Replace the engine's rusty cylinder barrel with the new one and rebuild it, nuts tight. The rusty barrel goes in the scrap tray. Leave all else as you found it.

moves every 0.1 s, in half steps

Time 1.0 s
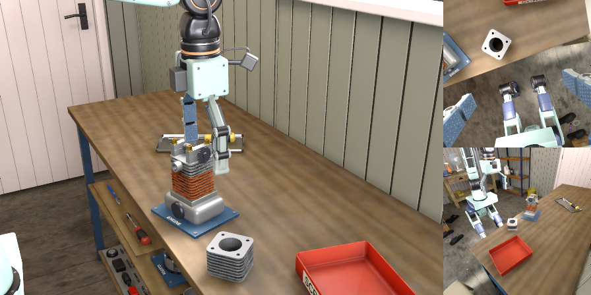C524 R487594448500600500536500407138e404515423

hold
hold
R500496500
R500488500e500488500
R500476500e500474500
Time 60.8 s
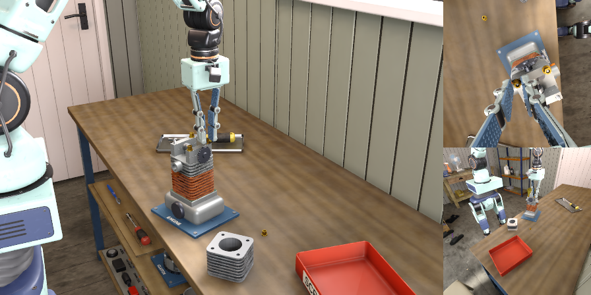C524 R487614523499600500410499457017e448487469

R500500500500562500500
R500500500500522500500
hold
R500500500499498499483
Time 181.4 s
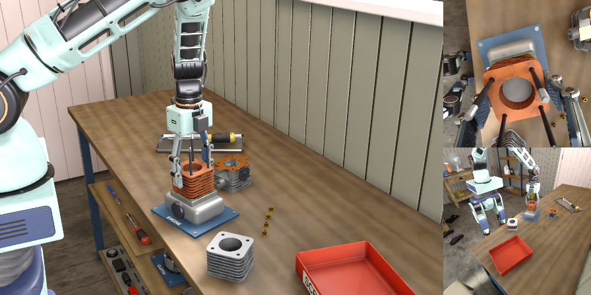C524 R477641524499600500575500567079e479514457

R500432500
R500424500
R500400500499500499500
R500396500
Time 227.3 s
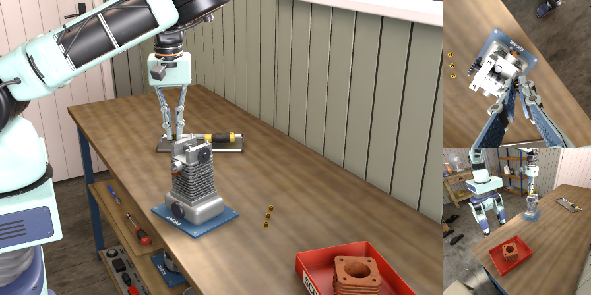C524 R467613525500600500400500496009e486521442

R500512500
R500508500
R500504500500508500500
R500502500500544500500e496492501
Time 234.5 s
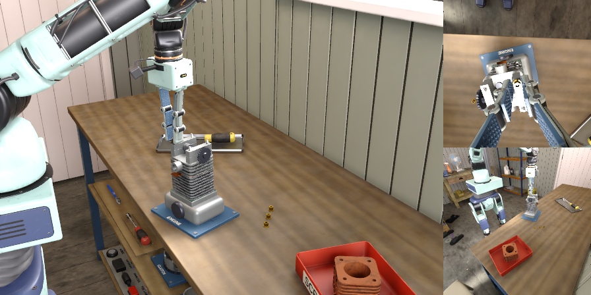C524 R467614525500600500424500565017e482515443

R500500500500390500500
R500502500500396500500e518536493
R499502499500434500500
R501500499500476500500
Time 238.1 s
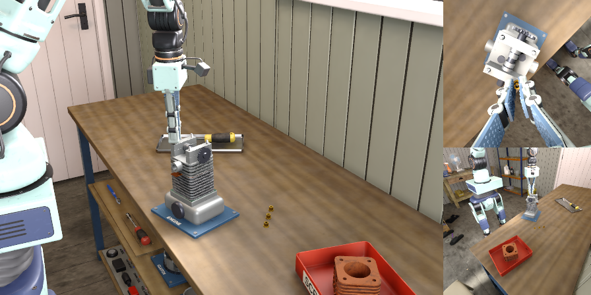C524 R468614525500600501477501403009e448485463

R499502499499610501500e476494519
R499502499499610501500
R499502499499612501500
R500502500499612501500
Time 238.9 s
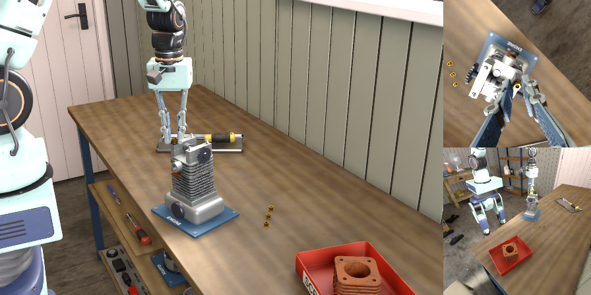C524 R467615525500600500401500510017e438483470

hold
hold
hold
hold
hold
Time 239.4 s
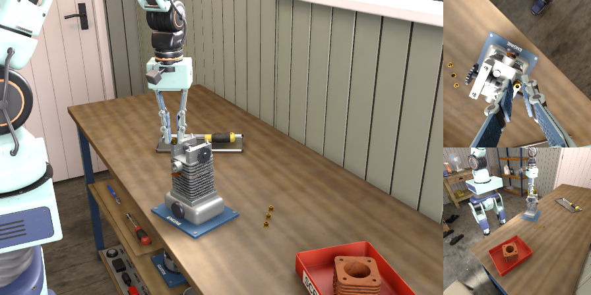C524 R467614525500600500401500510017e438483470

R501500501500454500500
R500500500500408500500
R501500499500390500500
R500500500500388500500
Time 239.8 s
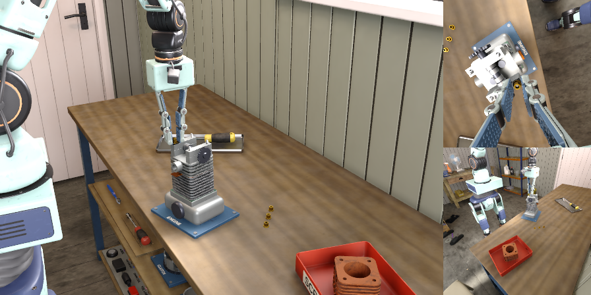C524 R467614525500600500415500448017e441483468

R499500501501388501500e531506480
R500500500501388501500
R501500499501390499500
R500500500501390499500e529512478
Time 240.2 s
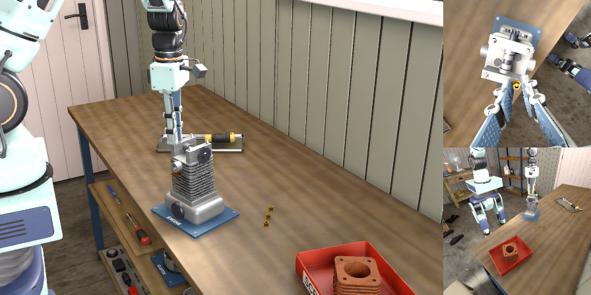C524 R467614525501600500482500402017e447485464

R499500501500390500500
R500500500500388500500
R500500500500390500500
R500500500500390500500e539520477
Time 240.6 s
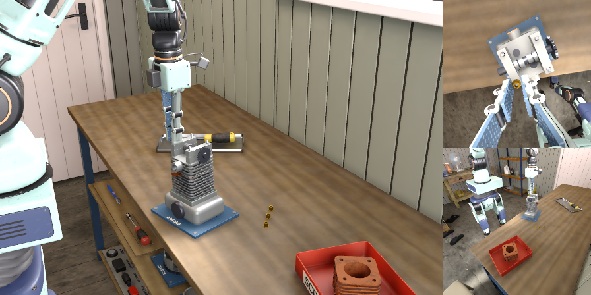C524 R467614525501600500561500421017e454487460

R500502500500390500500
R500500500501390501500
R500500500500388500500
R500500500500388500500
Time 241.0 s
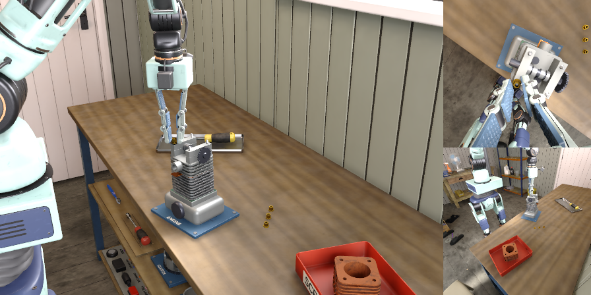C524 R467614525500600500600500493017e462492455

R500500500500388500500e539532477
R500500500500390500500
R500500500500390500500
R500500500501390499500e536534480
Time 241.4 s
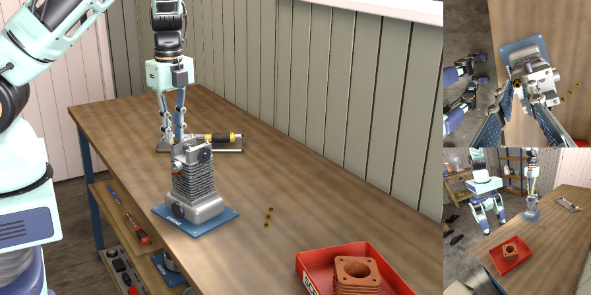C524 R467614525500600500572500569017e470499450

R500500500503390500500
R500500500500390500500
R500502500500388500500
R500502500500390500500e529542484
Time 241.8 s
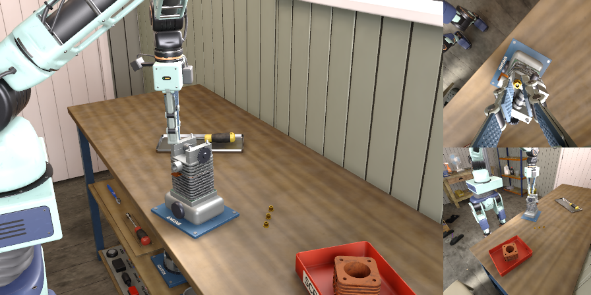C524 R467615525500600500497500600017e477507446

R501500499500388500500
R500500500501388499500
R500500500501390499500e525538488
R500500500500390500500
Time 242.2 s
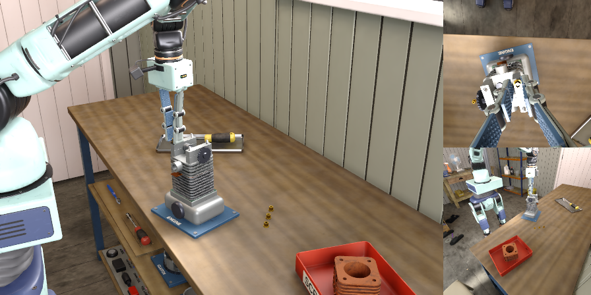C524 R467614525500600500424500565017e483515443

R500500500500390500500
R499500501500396500500e517534491
R500500500500434500500
R500502500500476500500
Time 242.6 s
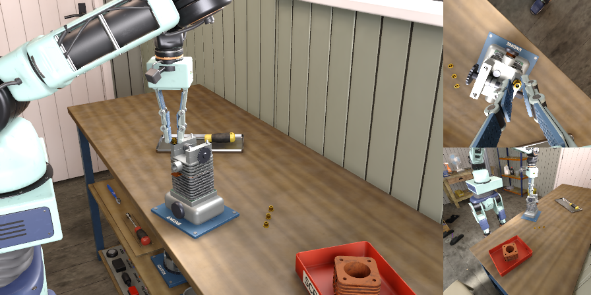C524 R467614525500600500401500510017e486522442

R500500500
R500500500500500500483
hold
hold
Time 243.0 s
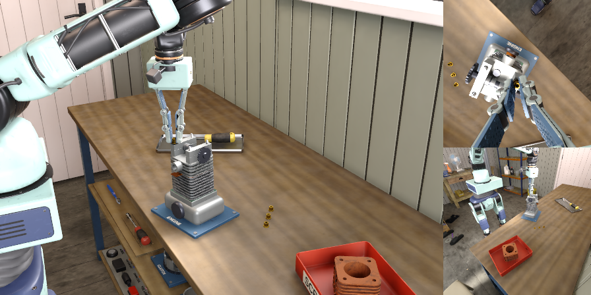C524 R467614525500600500400500510010e486522442

hold
hold
hold
R500500500500508500500
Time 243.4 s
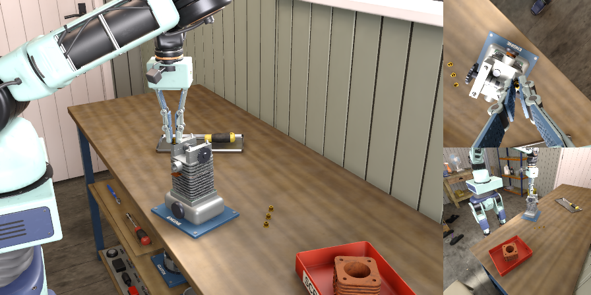C524 R467614525500600500401500511009e486522442

R500500500500548500500
R500500500500590500500e487472504
R500500500500606500500
R500500500499610501500
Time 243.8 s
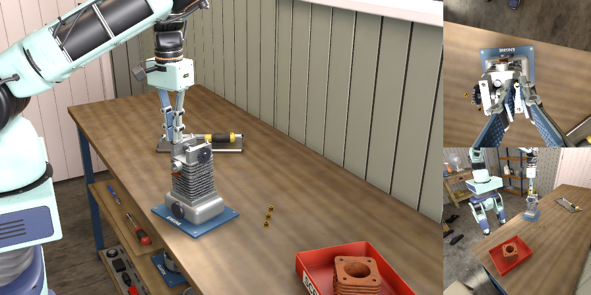C524 R467614525500600500427499568009e484517443

R500500500499612501500e478464512
R501500499497612500500
R501500499497612500500e475464515
R501500499497612500500
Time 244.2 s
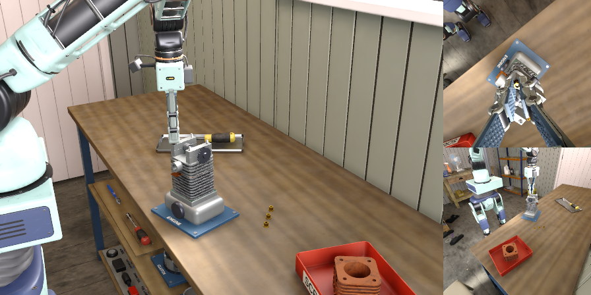C524 R467614525500600500502500600009e478509445

R501500499499610499500e471464516
R501500499497612500500
R501500499499612501500
R501502499497612500500e466464520
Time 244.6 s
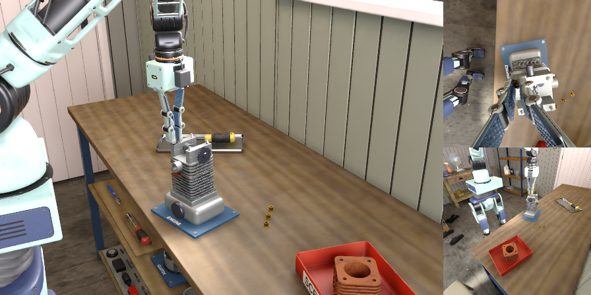C524 R467614525500600501576500565009e472501449

R500502497497612500500
R500502497497610500500
R500502497497612500500e465470522
R500502497497612500500
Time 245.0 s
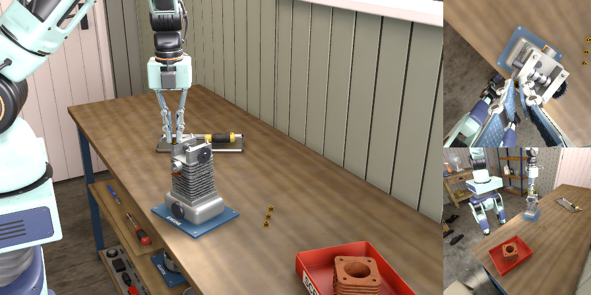C524 R467614525500600501599500487009e464494453

R500502497497612500500
R500502497497610500500e466478523
R500502497499612501500
R500502497499610501500
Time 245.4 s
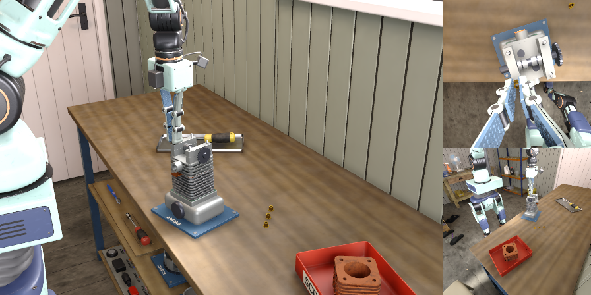C524 R467614525500600501556501417009e456489458

R500502497497612500500
R499502499497610500500e471488522
R499502499497610500500
R499502499499610501500
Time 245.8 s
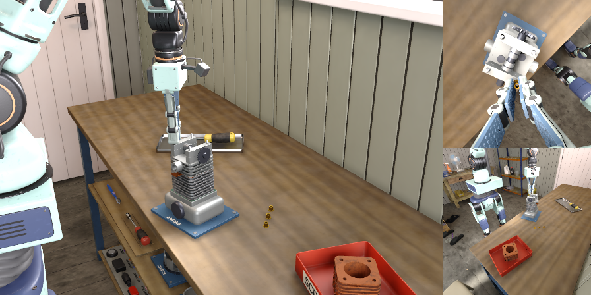C524 R467614525500600500477500403009e449485463

R499502499499612501500
R499502499499612499500
R499502499499610499500e476494519
R500502500499610501500
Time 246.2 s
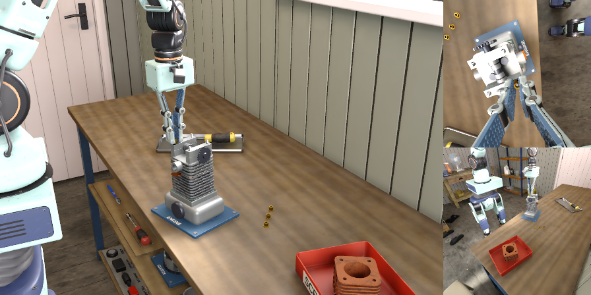C524 R467614525500600500412500452009e443483467

R500502500499612501500
R500502500499604499510
R500502500499564499508
R500502500500524500500
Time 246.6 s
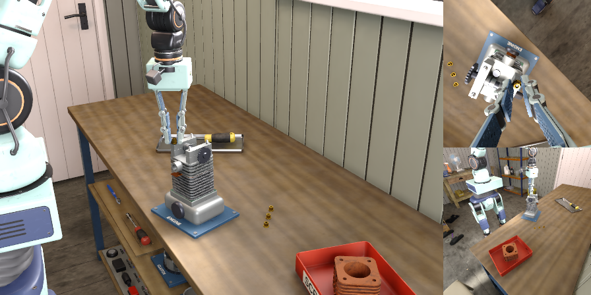C524 R467615525500600500401500511017e438483470

hold
hold
R500500500
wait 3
R500500500500452500500
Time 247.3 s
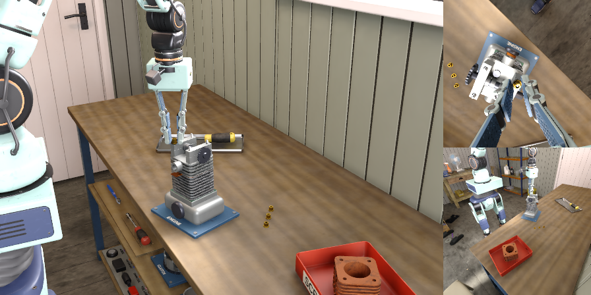C524 R467615525500600500401500511017e438483470

R500500500500406500500
R500500500500392500500e529506481
R500500500500390500500
R501500501500388500500
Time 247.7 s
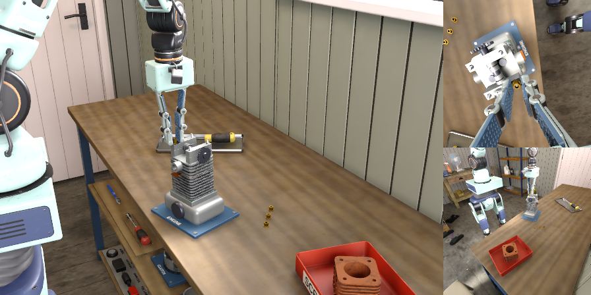C524 R467615525500600500420500439017e443484467

R501500501500390500500
R500500500501390501500e531510477
R499500499501390501500
R500500500500388500500
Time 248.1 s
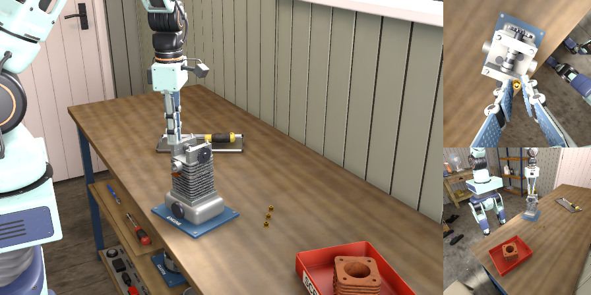C524 R467615525500600500492500400017e449486463

R500500500500390500500e535514478
R500500500500390500500
R501500499503390500500
R500500500501388501500e535522475
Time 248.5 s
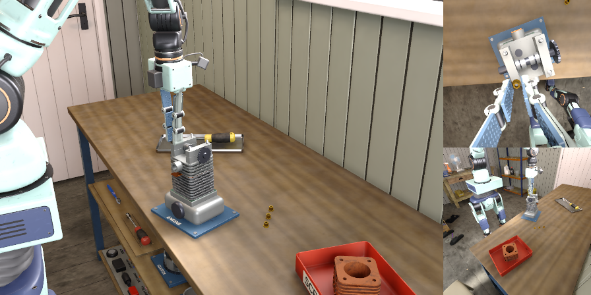C524 R467615525500600500568500427017e456489458

R500500500500388500500
R500500500500390500500e538526478
R499500501500390500500
R500500500501390499500
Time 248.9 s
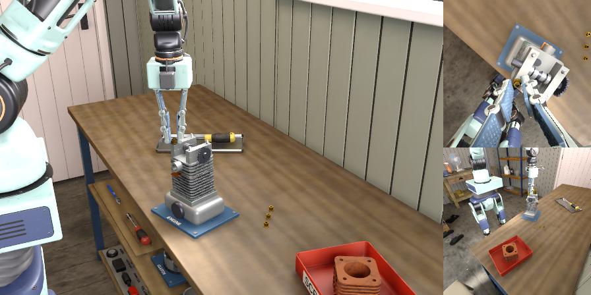C524 R467615525500600500600500503017e464494453

R500502500501390499500e536532477
R499500499500388500500
R500500500500388500500
R500500500500388500500
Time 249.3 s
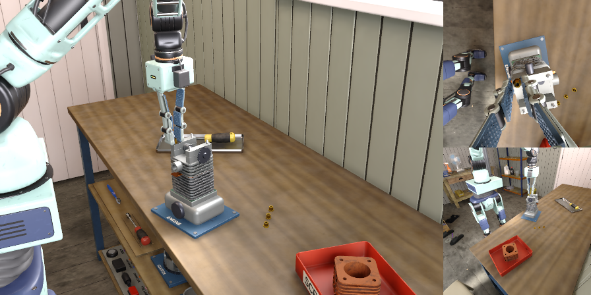C524 R467615525500600500565500576017e472501449

R500502500500390500500e535540481
R501500501500390500500
R500500500500390500500
R500500500503390500500e527538484
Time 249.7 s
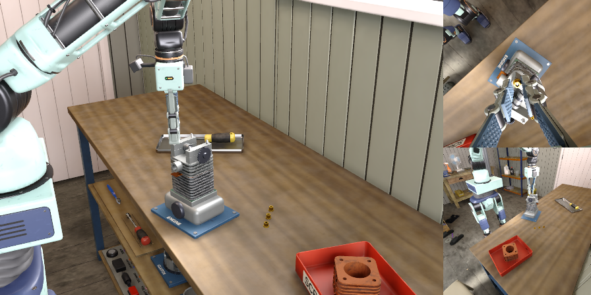C524 R467615525500600500488500599017e479509446

R500502500503388500500
R501502499500388500500e524540490
R500500500499388499500
R499500501501390499500e521538493
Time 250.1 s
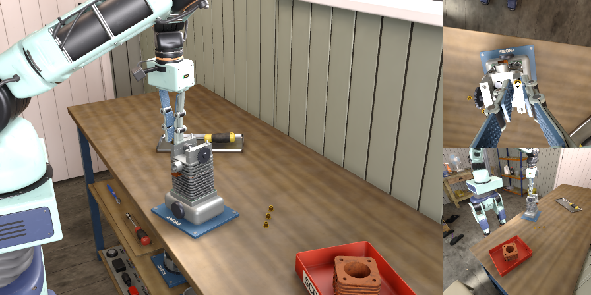C524 R468615525500600500418500557017e484518443

R500500500501396499500
R500500500500436500500
R500500500500476500500
hold
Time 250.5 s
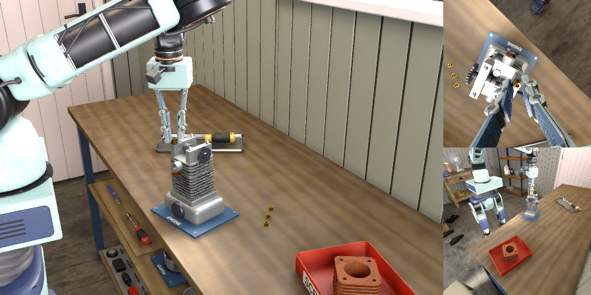C524 R467615525500600500401500510017e486522442

R500500500500500500483
hold
hold
hold
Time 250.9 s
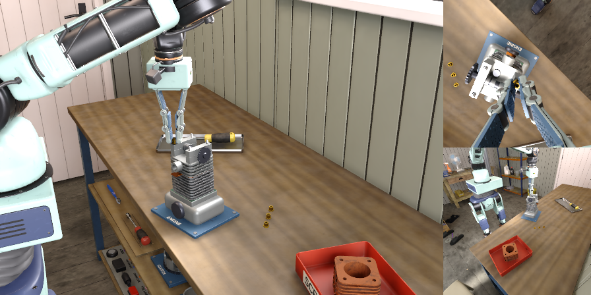C524 R467615525500600500401500510010e486522442

hold
hold
R501500499500508500500
R500500500500546500500e494490500
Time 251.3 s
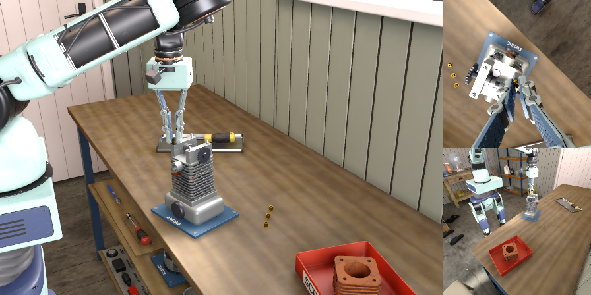C524 R467615525500600500401500512009e486522442

R500500500499586501500
R500500500499602501500
R500500500500606500500e482466507
R501500499499608499500
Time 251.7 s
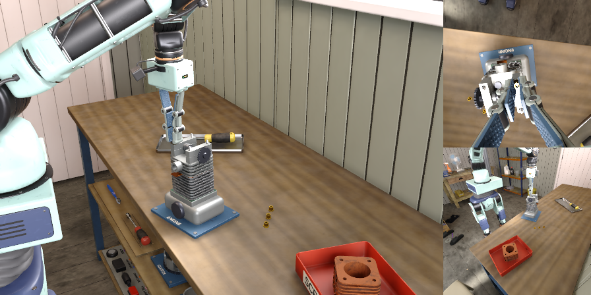C524 R467615525500600500433500574009e483516443

R501500499497608500500
R501500499499606501500e478466512
R501500499499606501500
R501500499497606500500e475466515
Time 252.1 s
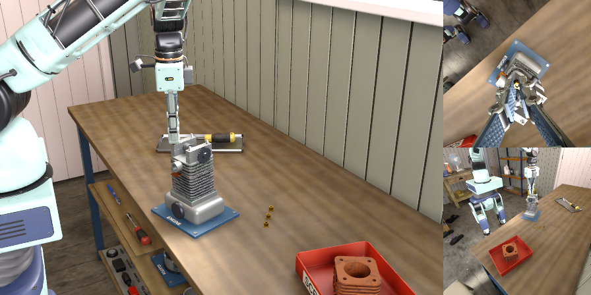C524 R467615525499600501507499600009e478508446

R501500499497606500500
R501500499499606499500
R501500499499608499500e468464519
R501500499497606500500
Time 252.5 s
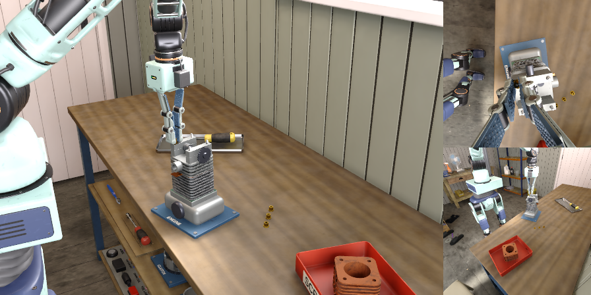C524 R467615525500600501577500564009e471500449

R500502497497606500500
R500502497497606500500
R500502497499606501500e466474520
R500502497499606501500
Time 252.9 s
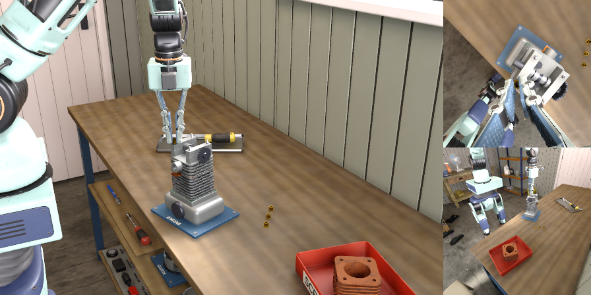C524 R467615525500600501600500491009e464493454

R500502497497608500500e468478522
R500502497497606500500
R500502497499606501500
R500502497499606501500
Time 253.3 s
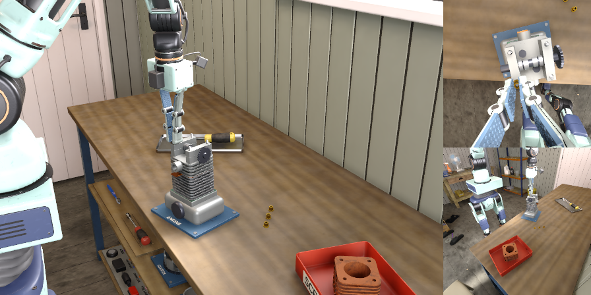C524 R467615525500600501562501421009e456489458

R500502497497606500500e471486522
R499502499497606500500
R499502499499606501500
R499502499499606501500
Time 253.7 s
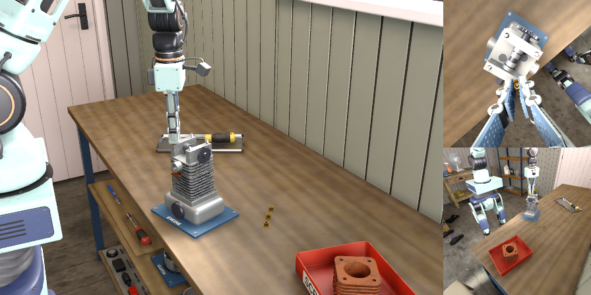C524 R467615525500600500486500401009e449486463

R499502499497606500500e475492520
R499502499497606500500
R499502499499606501500
R501502499500606500500
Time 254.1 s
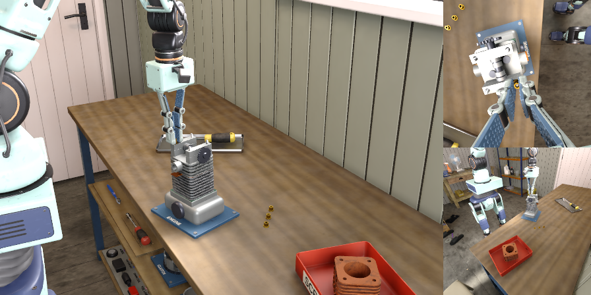C524 R467615525500600500419500441009e443484467

R500502500499606499500
R500502500497606500500e479498519
R501502499499600501500e473498522
R501502499500564500500
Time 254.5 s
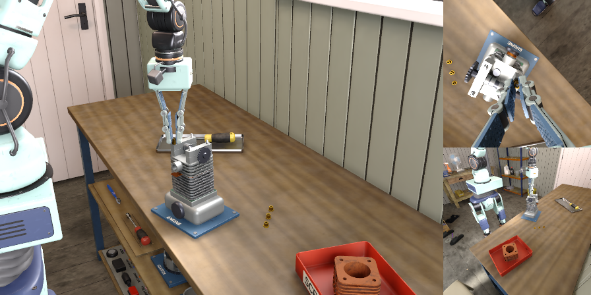C524 R467615525499600500401499514009e438483471

hold
hold
hold
R501502499500502500510
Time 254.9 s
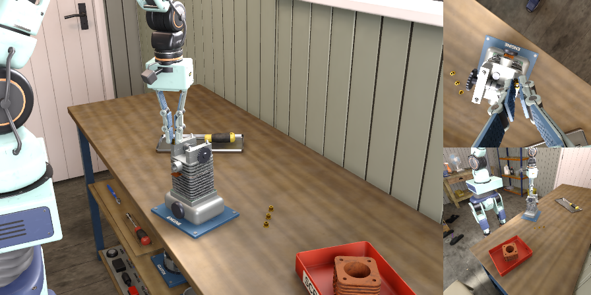C524 R467615525500600500403500524009e436482471

R501502499500502500509
hold
hold
R501496501
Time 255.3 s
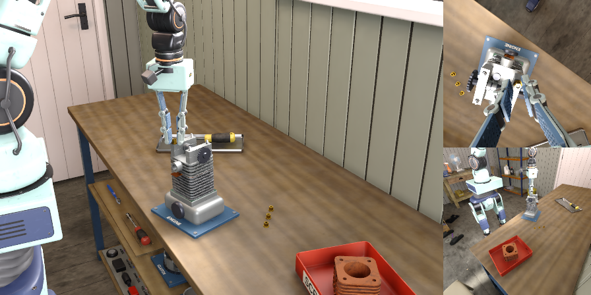C524 R467615525500600500403500525018e436483471

R501486501500498500500
R508478497500488500500
R521472493500472500500
R538474490500454500500
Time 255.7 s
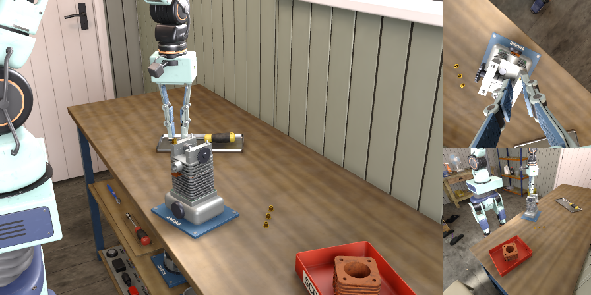C524 R471610524500600500401500510018e436481469

R552482484500436500500
R562492479500422500500
R569498478500416500500
R572500478500414500500
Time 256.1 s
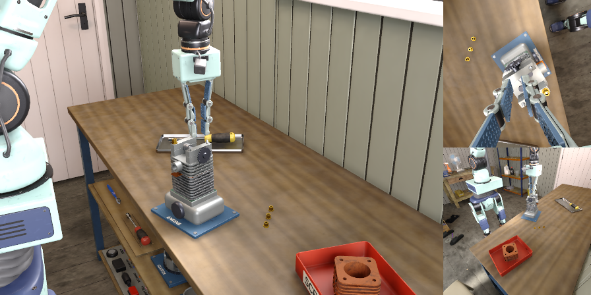C524 R485608519500600500411500454018e443483465

R572500478501414499500
R569506478501414499500e552522472
R565514479500416500500
R562532479500422500500
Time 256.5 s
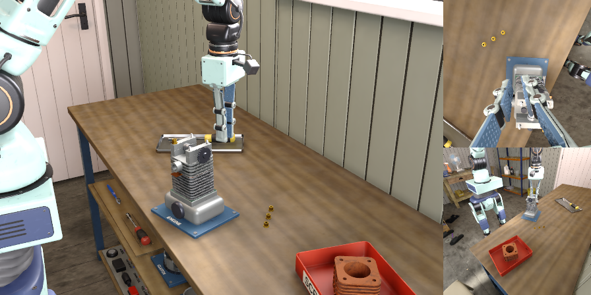C524 R499610515499600500456499410018e455488459

R556554482501428499500
R549572484501434499500
R545586485501442499500
R544594487501444499500
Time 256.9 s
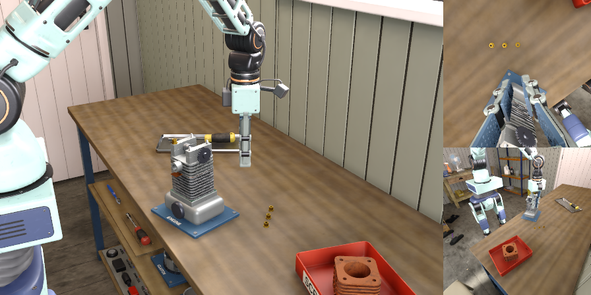C524 R510627511499600500503500400018e468499458

R544598487500444497500e561574495
R541596487500446497500
R538594487501448499500
R532588490501456499500
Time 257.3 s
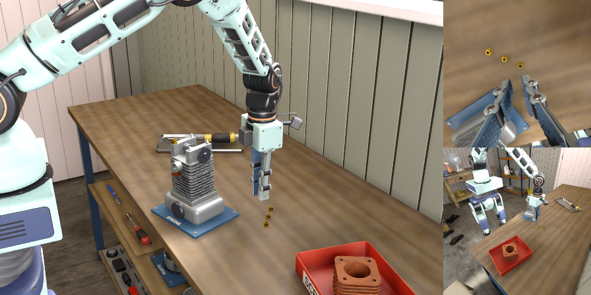C524 R519648508499600500542500409018e480516457

R525578491501468499500
R515558496501480499500
R507538498500490497500
R501518499
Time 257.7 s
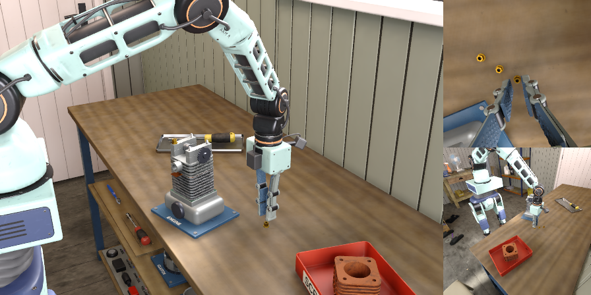C524 R522659507500600500554500416018e485527458

R500506500500500500500
hold
R500500500
hold
R500500500
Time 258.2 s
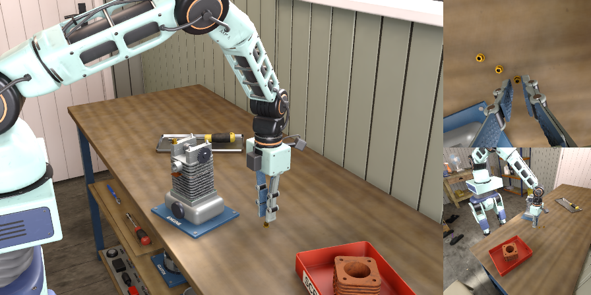C524 R522660507500600500553500415018e486527458

R500504500
R500510500
R500516500
R500518500
